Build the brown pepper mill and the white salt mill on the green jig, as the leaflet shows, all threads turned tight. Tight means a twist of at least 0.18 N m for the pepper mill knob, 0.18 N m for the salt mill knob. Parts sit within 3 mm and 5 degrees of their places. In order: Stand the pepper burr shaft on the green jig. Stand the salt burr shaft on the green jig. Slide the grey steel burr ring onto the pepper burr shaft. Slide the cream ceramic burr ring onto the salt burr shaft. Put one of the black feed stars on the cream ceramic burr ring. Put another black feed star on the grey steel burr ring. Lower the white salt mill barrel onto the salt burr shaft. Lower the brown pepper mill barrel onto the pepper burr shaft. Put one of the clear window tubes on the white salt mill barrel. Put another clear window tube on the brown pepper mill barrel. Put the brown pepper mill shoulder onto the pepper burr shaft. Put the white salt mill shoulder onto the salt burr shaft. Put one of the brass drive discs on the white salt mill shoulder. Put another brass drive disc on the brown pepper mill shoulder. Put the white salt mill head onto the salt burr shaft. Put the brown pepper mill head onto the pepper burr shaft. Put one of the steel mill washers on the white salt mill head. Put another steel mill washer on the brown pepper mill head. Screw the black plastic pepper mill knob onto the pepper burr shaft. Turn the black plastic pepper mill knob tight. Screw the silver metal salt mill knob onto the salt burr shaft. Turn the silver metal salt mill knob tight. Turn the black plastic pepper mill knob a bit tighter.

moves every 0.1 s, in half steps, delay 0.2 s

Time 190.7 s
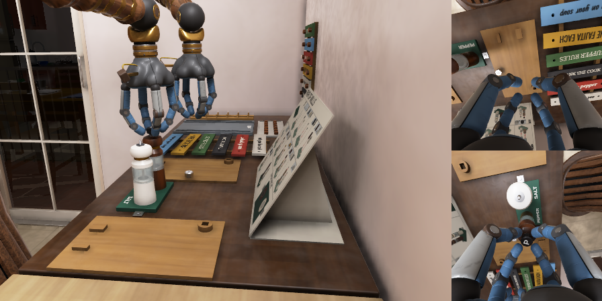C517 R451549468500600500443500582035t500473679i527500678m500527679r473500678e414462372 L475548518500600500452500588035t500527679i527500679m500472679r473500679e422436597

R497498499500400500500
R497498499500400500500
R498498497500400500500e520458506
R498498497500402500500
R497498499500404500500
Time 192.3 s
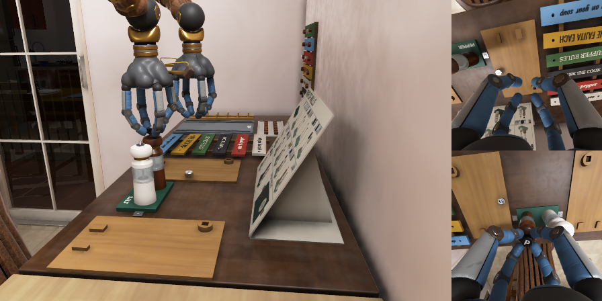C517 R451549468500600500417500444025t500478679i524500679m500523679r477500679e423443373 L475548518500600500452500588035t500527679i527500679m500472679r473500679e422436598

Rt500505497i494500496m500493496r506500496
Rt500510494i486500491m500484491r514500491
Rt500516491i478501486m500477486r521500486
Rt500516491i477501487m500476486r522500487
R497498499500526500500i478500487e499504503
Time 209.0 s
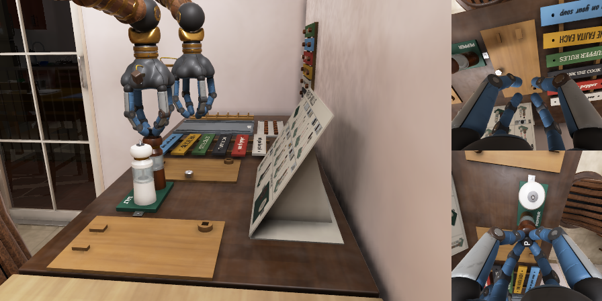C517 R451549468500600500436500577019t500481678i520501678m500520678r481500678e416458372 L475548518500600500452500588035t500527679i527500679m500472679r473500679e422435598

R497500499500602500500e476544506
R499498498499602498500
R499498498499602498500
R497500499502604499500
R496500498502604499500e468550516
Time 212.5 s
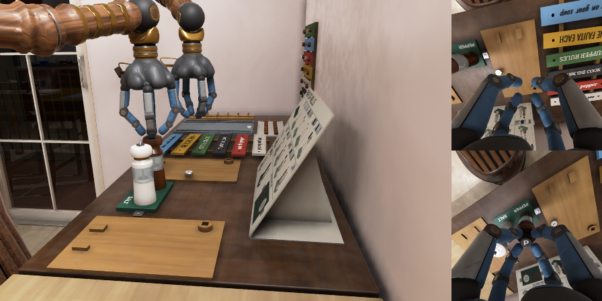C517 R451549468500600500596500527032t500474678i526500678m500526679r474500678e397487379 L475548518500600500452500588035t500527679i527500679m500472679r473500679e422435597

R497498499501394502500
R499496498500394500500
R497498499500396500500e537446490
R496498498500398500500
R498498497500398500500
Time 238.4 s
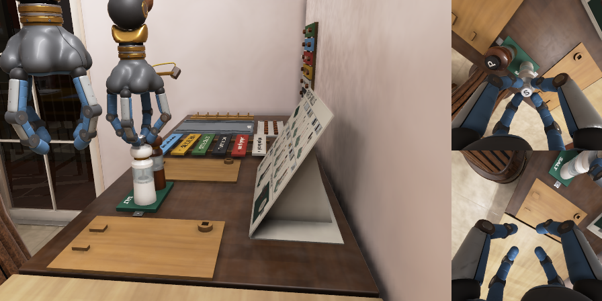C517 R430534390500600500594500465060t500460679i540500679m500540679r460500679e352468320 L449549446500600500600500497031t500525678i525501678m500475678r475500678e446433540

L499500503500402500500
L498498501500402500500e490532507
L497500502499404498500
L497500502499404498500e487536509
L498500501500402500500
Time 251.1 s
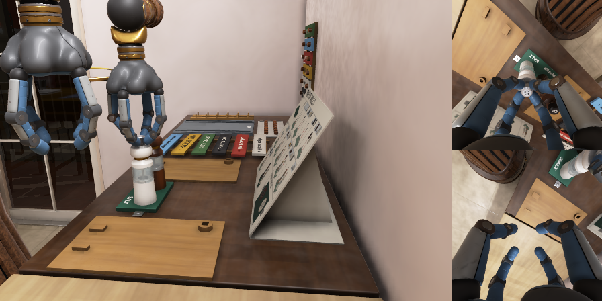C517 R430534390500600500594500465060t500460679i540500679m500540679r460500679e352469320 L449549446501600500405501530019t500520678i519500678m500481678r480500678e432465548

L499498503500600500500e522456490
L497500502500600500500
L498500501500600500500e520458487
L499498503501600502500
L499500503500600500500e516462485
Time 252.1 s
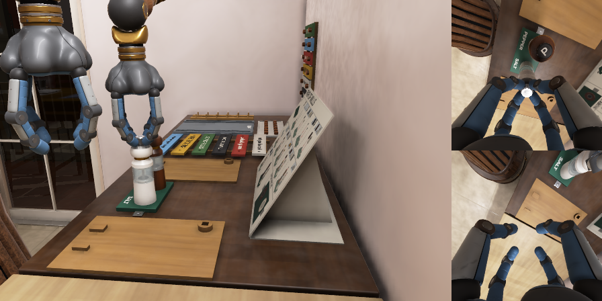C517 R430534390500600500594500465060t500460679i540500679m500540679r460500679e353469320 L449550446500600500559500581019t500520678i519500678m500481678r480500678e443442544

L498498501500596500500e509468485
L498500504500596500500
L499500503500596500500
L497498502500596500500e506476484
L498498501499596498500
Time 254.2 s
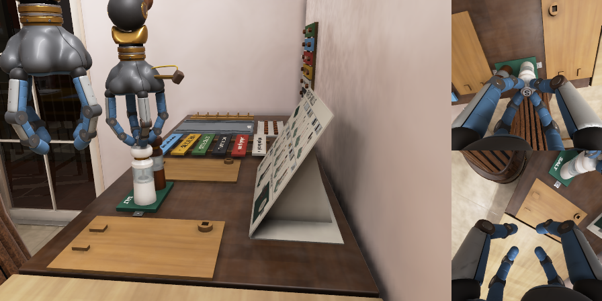C517 R430534390500600500594500465060t500460679i540500679m500540679r460500679e353469320 L449549446500600500553500415024t500522678i522501679m501479679r478499678e447427536

L498498501499406498500i503500501m500496501r498500501
L497498502499406498500t500501501r499500501e492528510
L498498501500404500500t500501501
L497500502500402500500t500501501m499499500r499500501e490534507
L498500504500400500500
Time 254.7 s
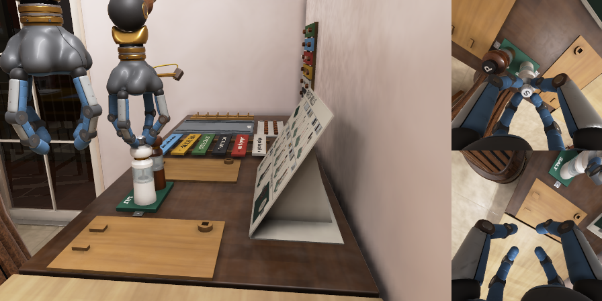C517 R430534390500600500594500465060t500460679i540500679m500540679r460500679e352468320 L449549446500600500599500485032t500525678i526501678m501474679r474500678e444437542

L498498501500402500500t500501500i501499500e488534508
L498498501500402500500
L497500502500402500500e486536507
L498500504500402500500
L499498503499402498500
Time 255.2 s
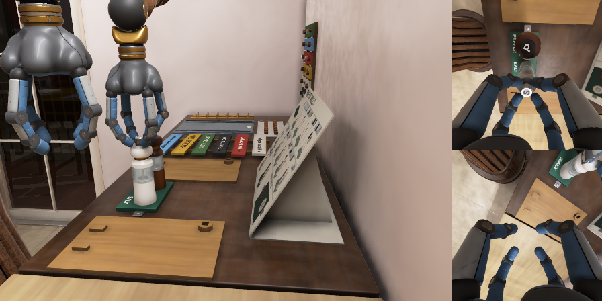C517 R430534390500600500594500465060t500460679i540500679m500540679r460500679e352468320 L449549446500600500570500572034t500527679i526500679m500473679r473500679e441447545

L497500502500402500500e482540505
L497498502500402500500
L498498501500402500500
L498500501500402500500e478544500
L499500503501400497500
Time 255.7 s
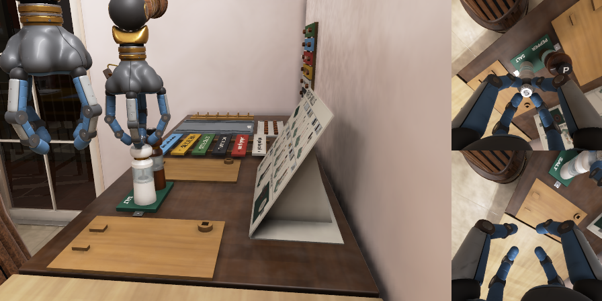C517 R430534390500600500594500465060t500460679i540500679m500540679r460500679e352468320 L449549446500600500483500599034t500527679i527500679m500473679r473500679e436458547

L498498504501398497500e475544498
L497498502500398500500
L497498502498398501500e468548495
L497500502499400498500e477534494
L498500501499408498500e483526492
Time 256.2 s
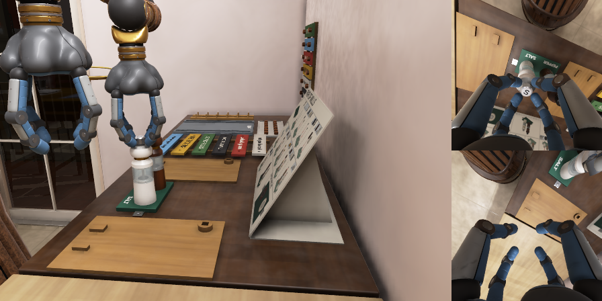C517 R430534390500600500594500465060t500460679i540500679m500540679r460500679e352468320 L449549446500600500409500542034t500527679i527500679m500473679r473500679e428471548

L498498501500414500500
L498498501500410500500e468542488
L497498502500400500500
L498500504499394498500e459548481
L497500502501394497500
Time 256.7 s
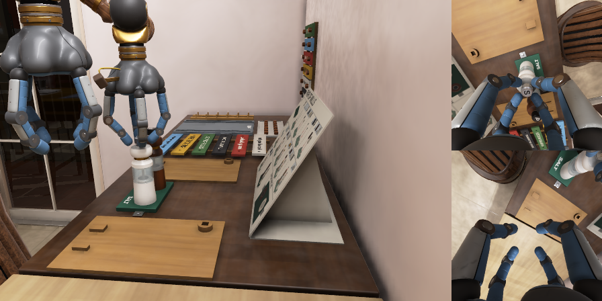C517 R430534390500600500594500465060t500460679i540500679m500540679r460500679e352468320 L449549446500600500411500455034t500527679i527500679m500473679r473500679e421481546

L497498502502428499500
L497500502
L499500503499496498500
hold
Lt500499500i499500500m500502500r502500500
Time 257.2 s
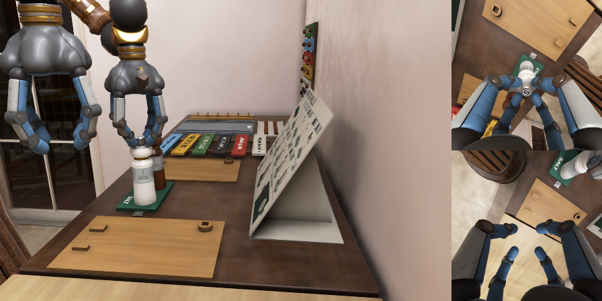C517 R430534390500600500594500465060t500460679i540500679m500540679r460500679e352468320 L448549446500600500464500407035t500527679i527500679m500473679r473500679e411492543

Lt500495500i495500500m500505500r505500500
L498498501r506500500
Lt500495500i495500500m500505500r506500500
Lt500495500i495500500m500505500r506500500
Lt500495500i495500500m500505500r501500499
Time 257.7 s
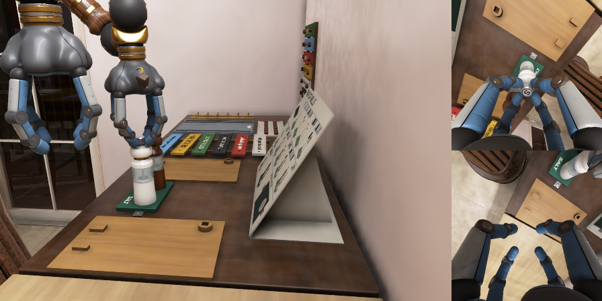C517 R430534390500600500594500465060t500460679i540500679m500540679r460500679e353468320 L449549446500600500464500407027t500523679i523500679m500476679r477500679e411492543

Lt500498499i496500498m500504498r505501497
Lt500493495i488500493m500512492r514501492
L497500502500504500500t500489493i484500490m500516490r518501490e511492498
L497498502500538500500i485500491r517500491e526476507
L499498503500582500500t500490495m501514493
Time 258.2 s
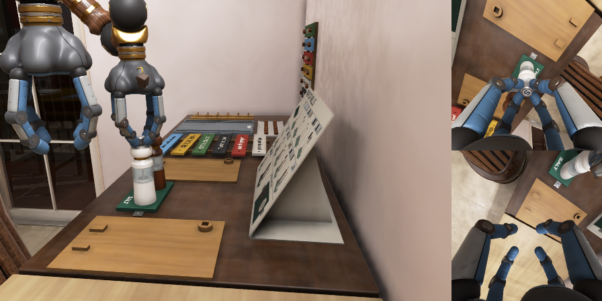C517 R430534390500600500594500465060t500460679i540500679m500540679r460500679e353468320 L449549446500600500464500407022t500521679i520500679m499480679r479500679e411492543

L499498503500604500500t500489494i485502491m502516491r518499490e548448514
L499498503500608500500t500488493i483502490m502518490r521498489
L499498503500606500500t500486492i480502489m502520488r523498487e544446509
L498498501500604500500r522498487
L498498501500604500500e538446504
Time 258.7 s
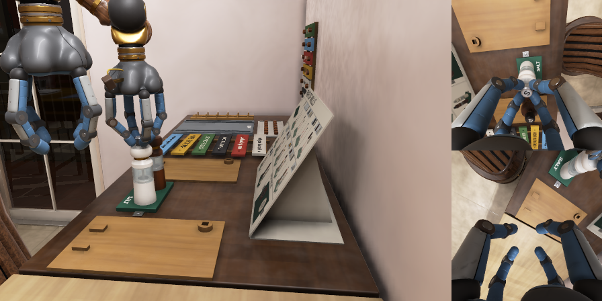C517 R430534390500600500594500465060t500460679i540500679m500540679r460500679e353469320 L449550446501600500411501454020t500520678i520499678m499480678r480501679e421482546

L497498502499604503500
L499498503499604503500e533448500
L499498503500604500500
L499498503500602500500e530450495
L497498502500600500500
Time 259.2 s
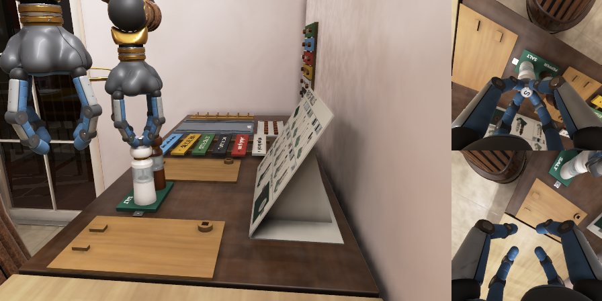C517 R430534390500600500594500465060t500460679i540500679m500540679r460500679e352468320 L449550446500600500414500550020t500519678i520499678m499480678r481500678e431467548

L499498503500600500500i480503488e523454492
L499498503500600500500
L499498503500598500500
L497498502500598500500e520458487
L497498502501598502500
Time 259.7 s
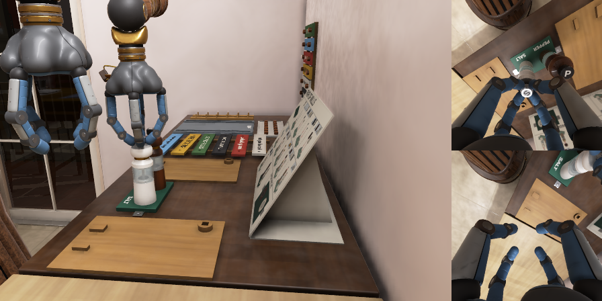C517 R430534390500600500594500465060t500460679i540500679m500540679r460500679e352468320 L449550446501600500493500600020t500520678i519499678m499480678r481500678e438454547

L499498503500600500500
L499498503500600500500e515464486
L497498502500598500500
L498498501500598500500e512466482
L499498503500598500500
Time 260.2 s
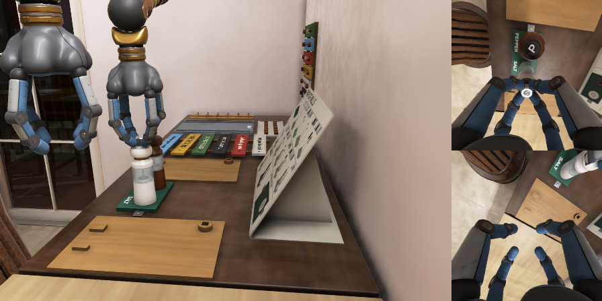C517 R430534390500600500594500465060t500460679i540500679m500540679r460500679e352469320 L449550446500600500577500564020t500520678i519499678m499480678r481500678e442443544

L498498504500596500500m502520489r522497488
L497498502500596500500e509470485
L497498502500596500500
L499498503500594500500
L499498503500594500500e506476484
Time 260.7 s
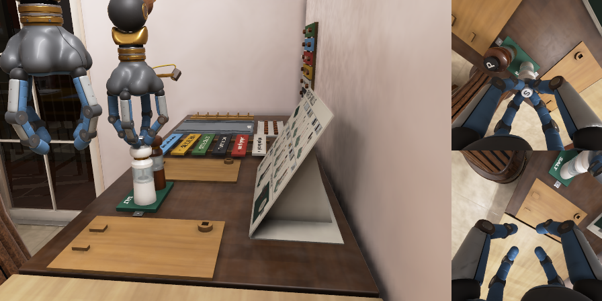C517 R430534390500600500594500465060t500460679i540500679m500540679r460500679e352469320 L448550446500600500597500477020t500519678i520500678m500480678r481500679e445434540

L499498503500594500500
L498498504500570500500
L497498502500530500500
L498498501
Lt500489494i483503491m501517491r518498490
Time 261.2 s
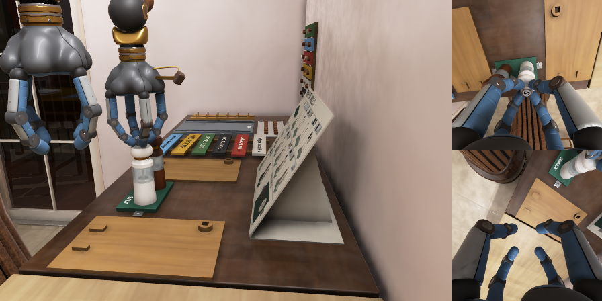C517 R430534390500600500594500465060t500460679i540500679m500540679r460500679e353469320 L449550446500600500548500413020t500519678i520500678m500480678r481499679e447428537

Lt500491495i486503493m501514493r515498492
Li487503493m501513493
Lt500496498i493501497m501507497r507499497
L497498502500496500500t500499500i499500500m500501500r500501500
L498498504500490500500t500501500i501500500m500499500r499500500
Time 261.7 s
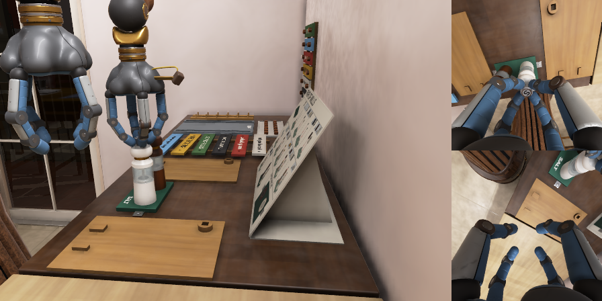C517 R430534390500600500594500465060t500460679i540500679m500540679r460500679e353469320 L449550446500600500546500411020t500520678i520500678m500480678r481499679e447428537

L499500503499484498500t500501499i501500499m500499499r499500499
L498500501499460498500t500502499i502500499m500498499r498500499e499506498
L497500502500428500500t500503499i503500499m500497499r497500499
L498498504500408500500t500504500i504500500m500496500r496500500
L498498504500402500500t500502500i503500500r496500500e493528512
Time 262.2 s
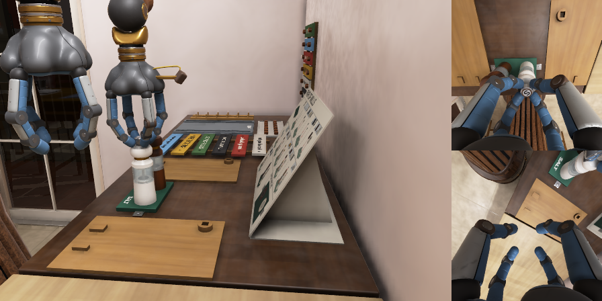C517 R430534390500600500594500465060t500460679i540500679m500540679r460500679e352469320 L449550446500600500567500426026t500523678i523500678m500478678r478499679e447429538

L498498501500402500500t500501501
L498498501500404500500t500501501i501500501e493528507
L497500502500404500500
L499498503500402500500
L497500502500402500500r500501500e489532509
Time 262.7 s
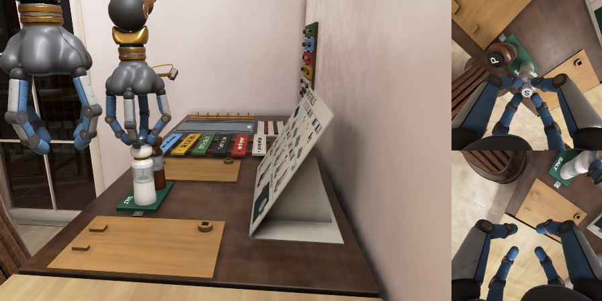C517 R430534390500600500594500465060t500460679i540500679m500540679r460500679e352469320 L449550446500600500600500509033t500526679i526500679m500474678r474499678e445436541

L498500504499404498500m500499501
L498498501499404498500
L498498501500402500500e487536506
L497498502500402500500
L497500502500404500500
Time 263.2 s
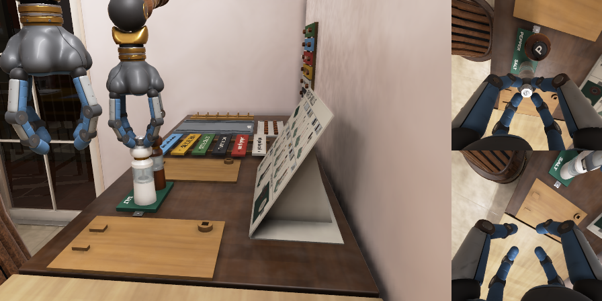C517 R430534390500600500594500465060t500460679i540500679m500540679r460500679e352468320 L449550446500600500552500585034t500526679i527500679m500473679r473500678e441446545

L498498501500404500500e483538504
L499498503500402500500
L498500504500400500500e479542504
L497500502500400500500
L498498501499400498500e476544499
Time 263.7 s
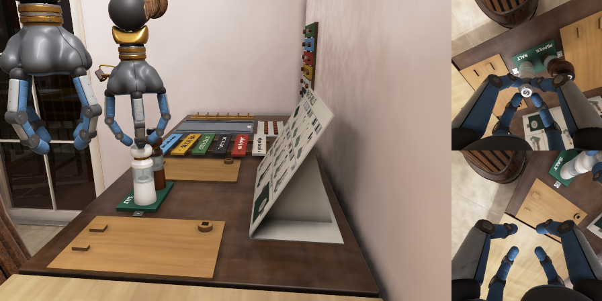C517 R430534390500600500594500465060t500460679i540500679m500540679r460500679e352469320 L449550446500600500462500592034t500526679i527500679m500473679r473500678e437457547

L498498501499398498500
L499498503500398500500e472548497
L497500502500398500500
L498500501499398498500e468546492
L497500502500398500500
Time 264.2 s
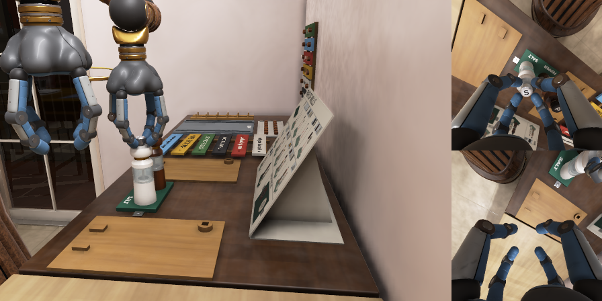C517 R430534390500600500594500465060t500460679i540500679m500540679r460500679e352469320 L449549446500600500402500521034t500526679i526500679m500473679r473500678e429470548

L498498504500398500500e465548487
L497498502502396499500
L498498501501394497500e461548480
L497500502499396498500
L497500502500430500500e474528486
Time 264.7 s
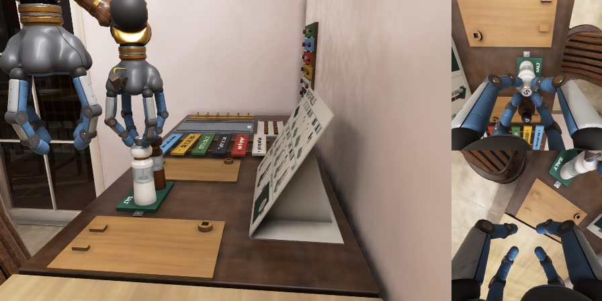C517 R430534390500600500594500465060t500460679i540500679m500540679r460500679e352469320 L449549446500600500429500429034t500526679i526500679m500473679r473500678e419484546

L497500502502474499500
hold
hold
Lt500498500i498500500m500503500r501500501
Lt500495500i495500500m500506500r504500501
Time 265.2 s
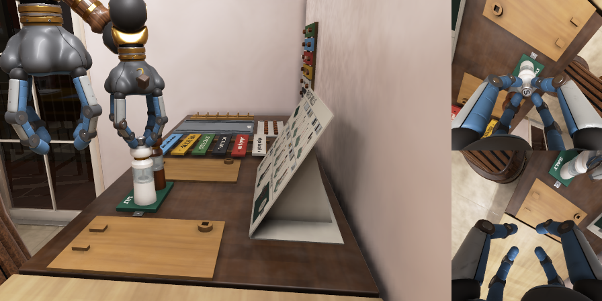C517 R430534390500600500594500465060t500460679i540500679m500540679r460500679e353468320 L449550446500600500464500407034t500526679i526500679m500473679r473500678e413490543

Lt500495500i494500500r505500500
Lt500495500i494500500m500506500r506500500
Lt500495500i494500500m500506500r506500500
Lt500500499i499500499m500502499r506500499
Lt500495497i492500495m500508495r507500496
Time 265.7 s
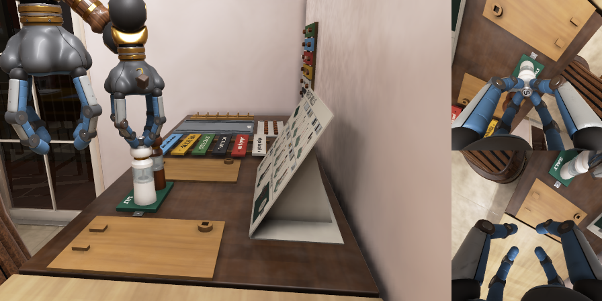C517 R430534390500600500594500465060t500460679i540500679m500540679r460500679e353468320 L449550446500600500464500407024t500521679i522500680m500478680r478500679e413490543

Lt500489494i484500491m500516491r514500492
L499498503500502500500t500488494i482500491m500517491r515499491
L499498503500532500500
L498500501500574500500i483500491e532466512
L498500504500594500500t500488494i481501490m501519490r517500490
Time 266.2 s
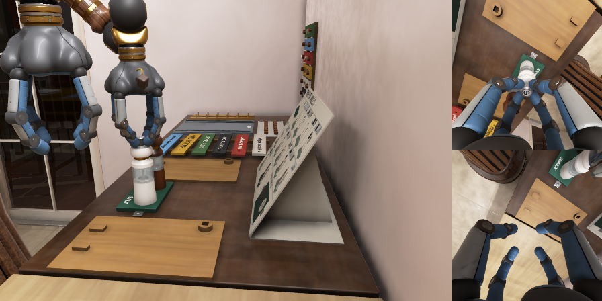C517 R430534390500600500594500465060t500460679i540500679m500540679r460500679e353469320 L449550446500600500460501408021t500520679i520500679m500480679r480500679e413490543

L498500504498598501500t500487492i480502488m502521488r520499488e542452513
L498498501498598501500t500485492i478502487m502523487r522498487
L499498503500598500500m503522487e539448505
L497498502500598500500
L497498502501598502500i478503487r521497487e534450501
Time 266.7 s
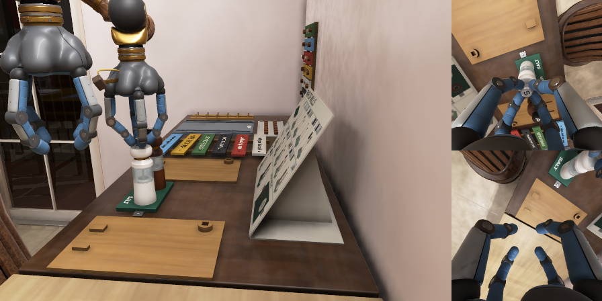C517 R430534390500600500594500465060t500460679i540500679m500540679r460500679e353469320 L449550446501600500404501473020t500520678i520499679m499481679r480502678e423479547

L498498501501598502500
L499498503500596500500e531452496
L499498503498564501500
L499498503499524503500
L498498504500504500500t500487493i480504489m504520489r519496489
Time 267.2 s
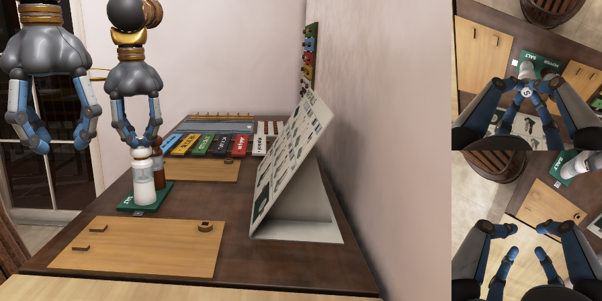C517 R430534390500600500594500465060t500460679i540500679m500540679r460500679e352469320 L449550446501600500419501559020t500520678i520499679m499481679r480501678e432466548

Lt500490495i484504492m504516492r515496492
hold
hold
L498500501500498500500t500491495i486503492m502514492r512498493
L498500501500494500500t500496498i494501497m501506497r505499497
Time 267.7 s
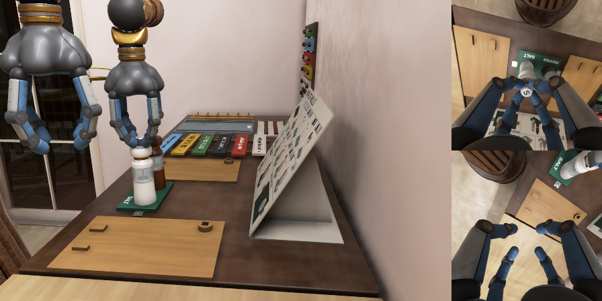C517 R430534390500600500594500465060t500460679i540500679m500540679r460500679e352469320 L449550446501600500422501563020t500520679i520500679m500480679r481500678e432464548

L497498502500486500500t500501500i500499500m500499500r500501500
L498498504500476500500t500501500i501499500m500499500r499501500
L499500503500446500500t500501500i501499500m500498500r498501500e488522496
L498500501500416500500t500502500i502500500m500498500r498500500
L497498502500404500500t500504499i505500499m500495499r496500499
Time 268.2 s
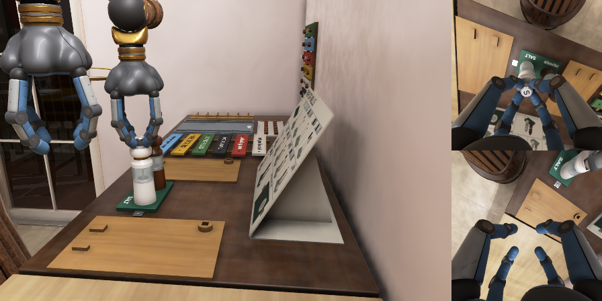C517 R430534390500600500594500465060t500460679i540500679m500540679r460500679e352469320 L449550446500600500413500549024t500522679i522500680m500478680r479500679e431466548

L497498502500402500500t500505499r495500500e468546492
L498498501499400498500t500503500
L499498503499400498500i501500500e466546489
L498498504500402500500
L497498502502402499500e464544481
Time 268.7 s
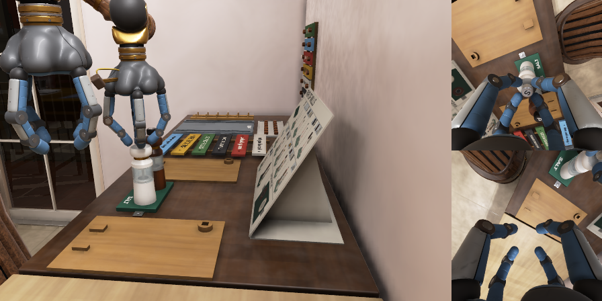C517 R430534390500600500594500465060t500460679i540500679m500540679r460500679e352468320 L449550446500600500408500460034t500527679i527500679m500474678r474500678e423478547

L497500502502400499500
L498500501499408498500e464538481
L497500502499444498500
hold
L498498501502498499500
